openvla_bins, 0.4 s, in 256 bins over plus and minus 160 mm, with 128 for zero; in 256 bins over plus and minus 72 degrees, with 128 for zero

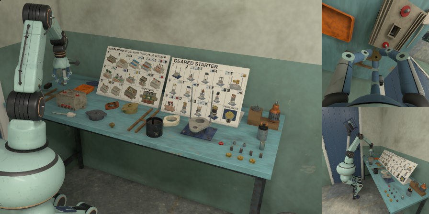R -543 -139 1771, -1 90 44, -53 37 -76, 20, tips 0 -16 146, 16 10 146, -16 9 146. Base. Camera 783, 1 -90 -44

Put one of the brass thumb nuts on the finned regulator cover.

132 143 113 128 111 120 9 128 126 129 130 129 129 126 129 129 128 128 128
